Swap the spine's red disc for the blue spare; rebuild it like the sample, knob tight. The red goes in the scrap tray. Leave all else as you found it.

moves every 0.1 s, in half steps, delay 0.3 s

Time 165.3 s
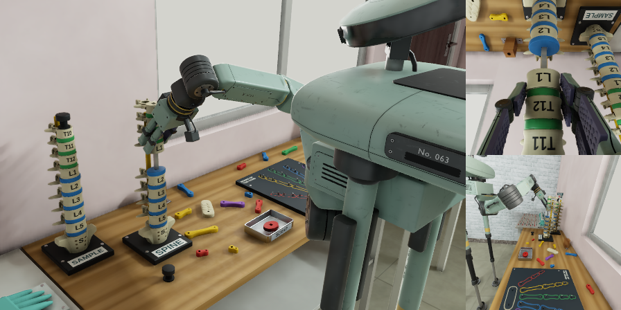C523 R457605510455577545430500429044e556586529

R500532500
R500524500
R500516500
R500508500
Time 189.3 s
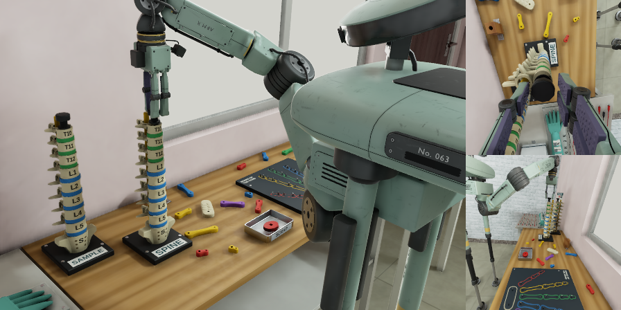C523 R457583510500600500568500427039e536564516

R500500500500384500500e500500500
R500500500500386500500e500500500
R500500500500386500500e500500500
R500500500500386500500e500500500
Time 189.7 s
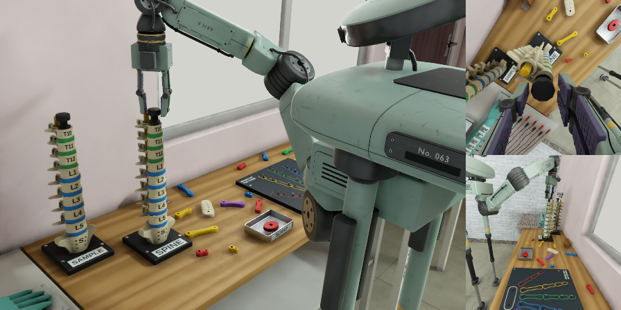C523 R457583510500600500600500501039e536564516

R500500500500386500500e500500500
R500500500500386500500e500498500
R500500500501386498500e501498498
R500500500501386498500e501500498
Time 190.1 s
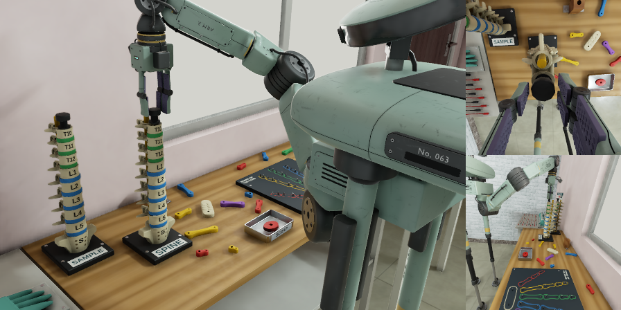C523 R457583510500600500566500575039e536564516

R500500500500384500500e500500500
R500500500500386500500e502500501
R500500500500386500500e500500500
R500500500500384500500e500500500
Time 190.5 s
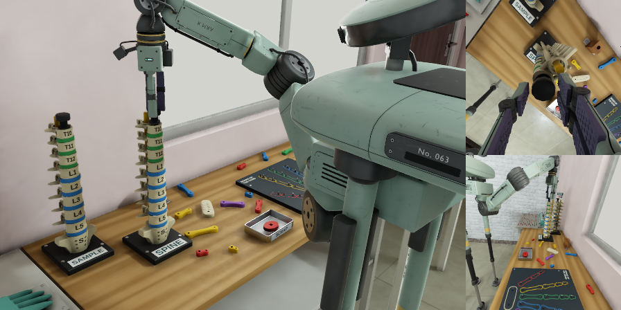C523 R457583510500600500488500599039e536564516

R500500500500384500500e500500500
R500500500500384500500e500500500
R500500500501384498500e498500499
R500500500501386498500e498498499
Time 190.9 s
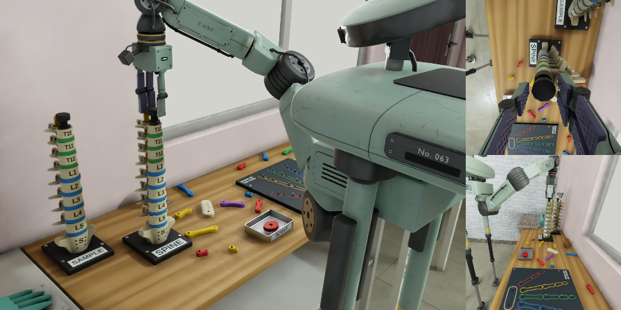C523 R457583510500600500419500558039e536564516

R500500500500386500500e500498500
R500500500500384500500e500500500
R500500500500388500500e500500500
R500500500501388498500e498498499
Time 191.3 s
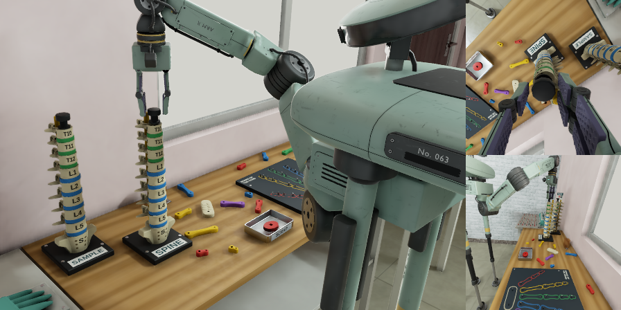C523 R457583510500600500402500478039e536564516

R500500500501386498500e498498499
R500500500500388500480e500500500
R500500500500418500500e500500500
R500500500500448500500
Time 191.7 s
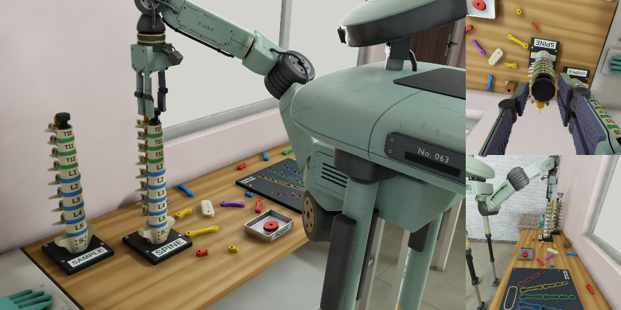C523 R457583510500600500441500419039e536564516

R500500500500476500500
R500500500500492500500e501496498
hold
hold
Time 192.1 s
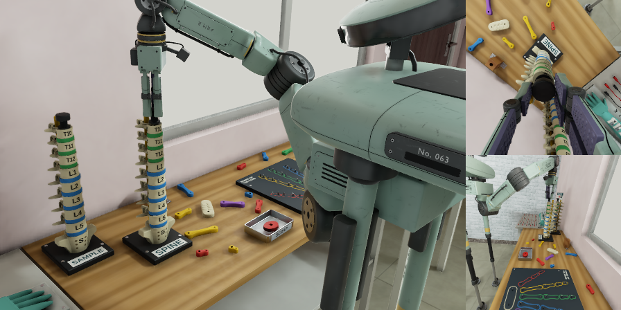C523 R457583510500600500502500400030e536564517

hold
hold
R500500500500516500500
R500500500500536500500
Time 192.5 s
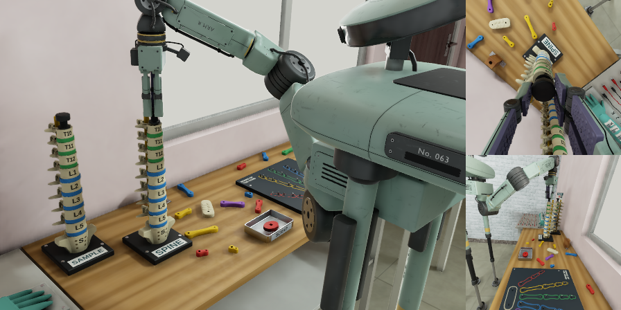C523 R457583510500600500503500400030e537564516

R500500500500568500500e501496498
R500500500500596500500
R500500500500610500500e503492495
R500500500500614500500e501498498
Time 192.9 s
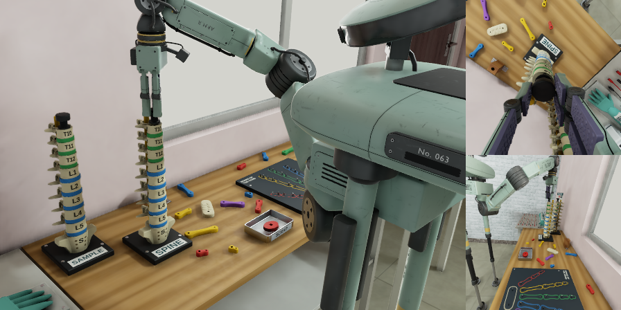C523 R457583510500600500485500401030e537563516

R500500500500612500500e500502500
R500500500500616500500e500500500
R500500500500616500500e500500500
R500500500500614500500e503500499
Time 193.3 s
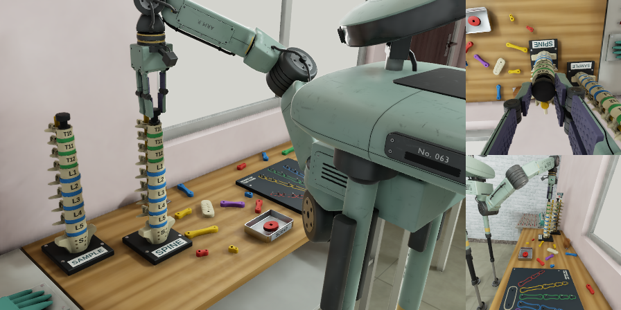C523 R457583510500600500419500441030e537562515

R500500500502614501500e502502501
R502500501502616501500e502502501
R502500501501614503500e502500501
R502500501502616501500e504500500
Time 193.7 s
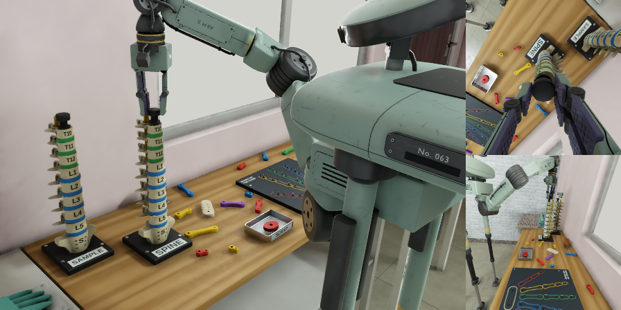C523 R457583510500600500402500522030e537561515

R502500501502614501500e504500502
R502500501502614501500e504500502
R502500501502616501500e503498499
R503500499502616501500e503498499
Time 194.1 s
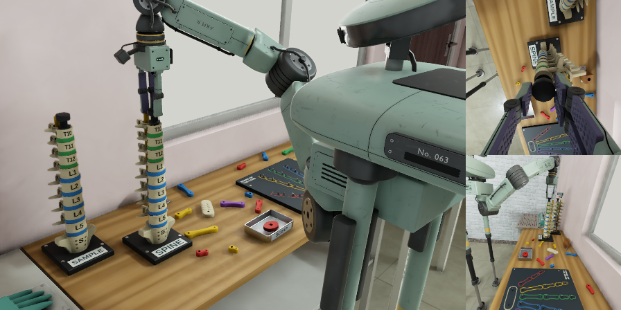C523 R457583510500600500450501587030e537562515

R503500499502616501500e503498499
R503500499502614501500e500498500
R503500499501614498500e501498498
R503500499501614498500e498498499
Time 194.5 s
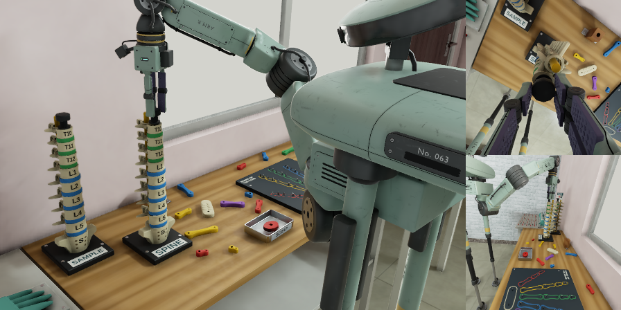C523 R457583510500600499532501595030e537562515

R503500499500614500500e498500499
R503500499500616500500e498500499
R501500498500614500500e498500499
R501500498500616500500e500498500
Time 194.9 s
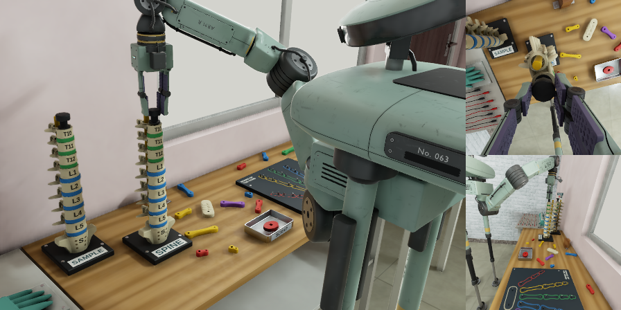C523 R457583510499600500592501540030e538562515

R501500498500616500500e500500500
R501500498500616500500e500500500
R501500498500616500500e500500500
R501500498500606500500e500500500
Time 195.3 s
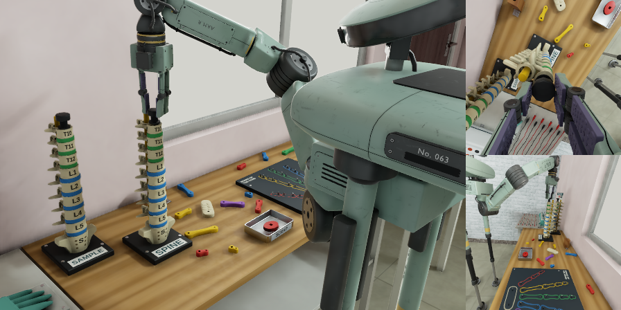C523 R457583510500600500591500459030e538562515

R501500498500566500500
R501500498500526500500
hold
hold
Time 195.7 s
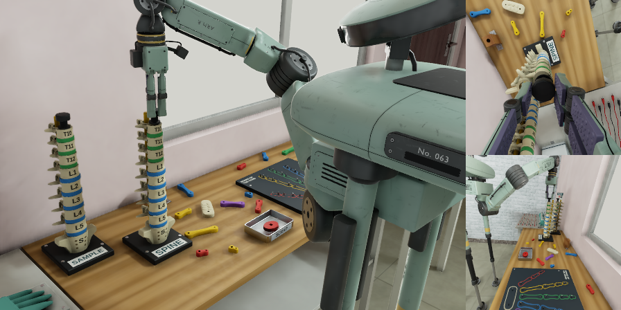C523 R457583510500600500536500407030e537562515

R501500498500500500510
R501500498500500500509
hold
hold
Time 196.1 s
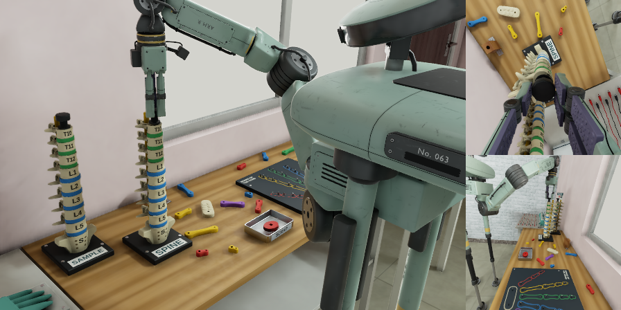C523 R457583510500600500531500405030e538561515

R499500502500492500500
R500500500500452500500
R500500500500410500500
R499500502500390500500e493512508
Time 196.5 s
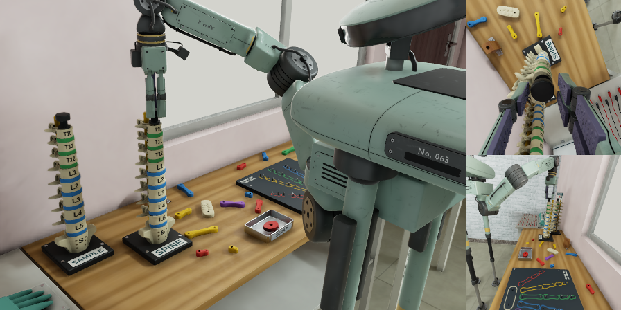C523 R457583510500600500531500405039e538561515

R500500500500386500500e500500500
R500498500500386500500e501496498
R500500500500386500500e498500499
R500500500501386498500e498500499
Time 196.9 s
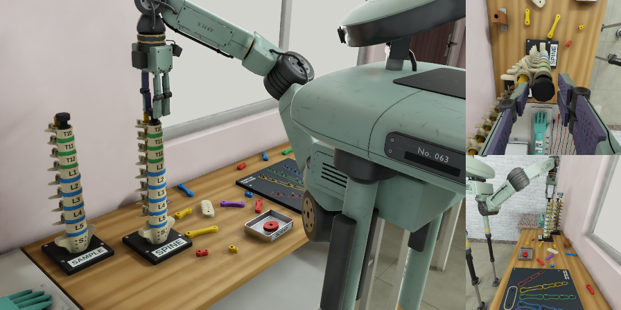C523 R457583510500600500582500443039e536564517

R500500500501384498500e500500500
R500500500500386500500e500498500
R500502500500384500500e502500501
R500500500500384500500e500500500
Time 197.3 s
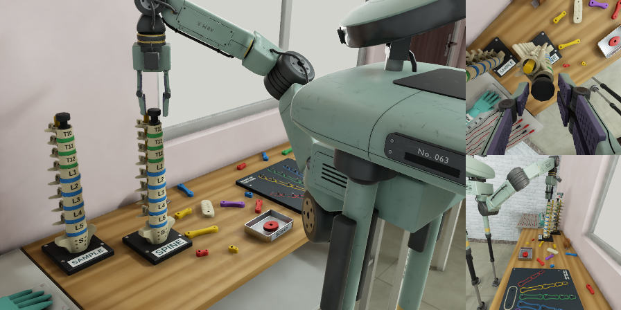C523 R457583510500600500598500521039e536564516

R500498500500386500500e500498500
R500500500500388500500e500498500
R500500500501384498500e500500500
R500500500501384498500e498500499
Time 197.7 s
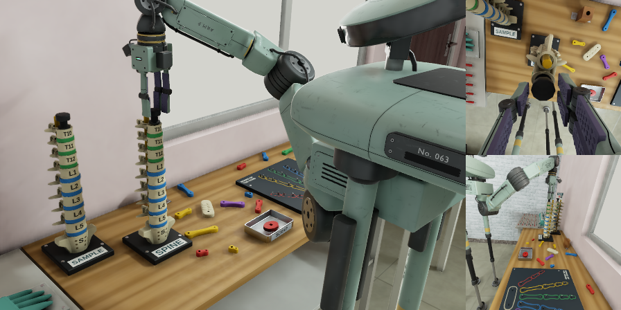C523 R457583510500600500549500587039e536564516

R500500500500386500500e500500500
R500500500498384499500e501500498
R500500500498384499500e500500500
R500500500500384500500e500500500
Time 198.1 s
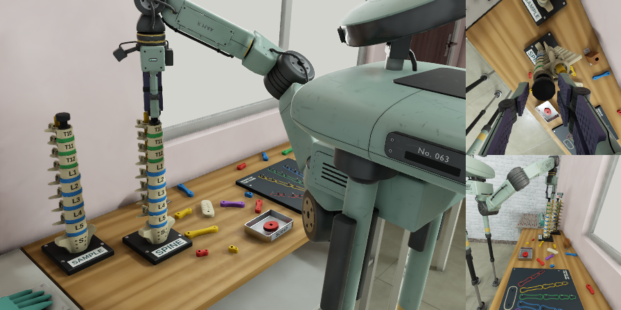C523 R457583510500600500469500595039e536564516

R500500500500386500500e500500500
R500500500500388500500e500498500
R500500500500386500500e500498500
R500500500500386500500e500500500
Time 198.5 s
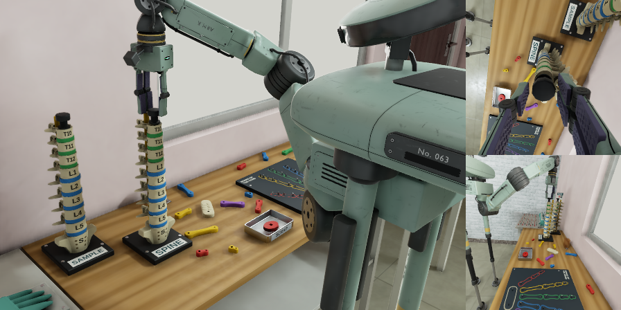C523 R457583510500600500408500539039e536564516

R500500500501384498500e498500499
R500500500501386498500e498500499
R500500500500384500500e500500500
R500500500500384500500e503500499
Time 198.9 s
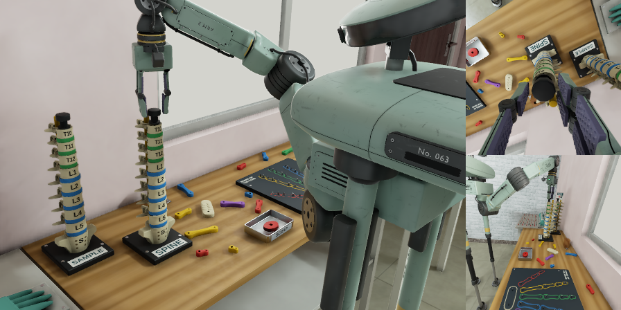C523 R457583510500600500409500459039e536564516

R500498500500390500480e501498498
R500500500500418500500e500500500
R500500500500450500500
R500500500500474500500
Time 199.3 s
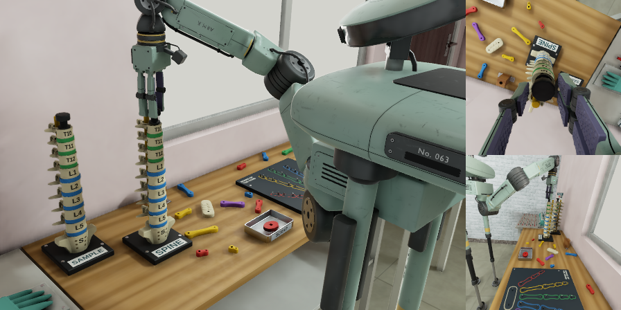C523 R457583510500600500470500405039e536564516

hold
hold
R500500500500516500500e506490494
R500500500500536500500
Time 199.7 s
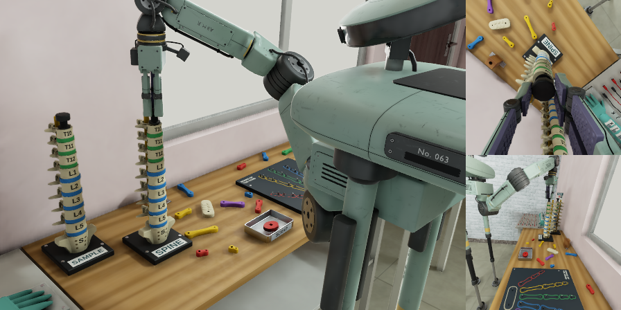C523 R457583510500600500503500400030e536564517

R500500500500568500500e504494497
R500500500500598500500
R500500500500612500500e505492496
R500500500500614500500e501498498
